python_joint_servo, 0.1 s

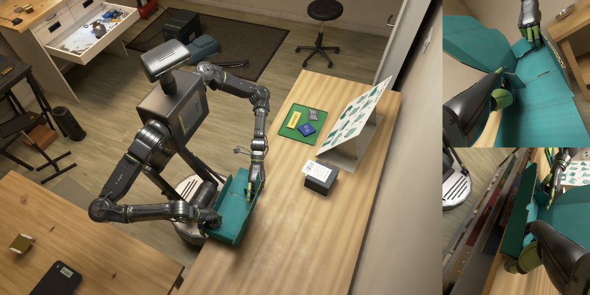R joints -27 73 11 127 73 -53 -52, 350 -339 892, 31 -28 -91, 29 94 -20, 57, tips 15 7 125, 24 78 126, 5 81 125, -10 40 63, -22 40 57. L joints 52 28 -82 99 56 -26 0, 425 -79 857, 12 -36 -93, -33 87 -38, 0, tips 22 -86 80, 26 -142 98, 6 -40 64, -10 -38 58, -22 -38 54. Torso joints 452. Base. Camera 751 -705 2138, -36 49 -79, 87 47 -11
right.servo_j([-0.479, 1.282, 0.199, 2.212, 1.269, -0.931, -0.908])
right.gripper.move(0.057)
right.move_thumb(0.015, 0.007, 0.125)
right.move_index(0.024, 0.078, 0.126)
right.move_middle(0.005, 0.081, 0.125)
right.move_ring(-0.010, 0.040, 0.063)
right.move_little(-0.022, 0.040, 0.057)
left.servo_j([0.903, 0.497, -1.424, 1.736, 0.974, -0.456, 0.008])
left.gripper.move(0.000)
left.move_thumb(0.022, -0.086, 0.080)
left.move_index(0.026, -0.142, 0.098)
left.move_middle(0.006, -0.040, 0.064)
left.move_ring(-0.010, -0.038, 0.058)
left.move_little(-0.022, -0.038, 0.054)
torso.move(0.452)
base.move(0.000, 0.000, 0.000)

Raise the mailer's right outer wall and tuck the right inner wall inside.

right.servo_j([-0.345, 1.347, 0.071, 2.133, 1.421, -0.952, -0.963])
right.gripper.move(0.043)
right.move_index(0.024, 0.074, 0.125)
right.move_middle(0.006, 0.075, 0.124)
right.move_ring(-0.010, 0.040, 0.064)
right.move_little(-0.021, 0.040, 0.058)
left.servo_j([0.901, 0.490, -1.434, 1.718, 0.973, -0.473, 0.009])
left.move_thumb(0.022, -0.087, 0.078)
left.move_index(0.023, -0.135, 0.106)
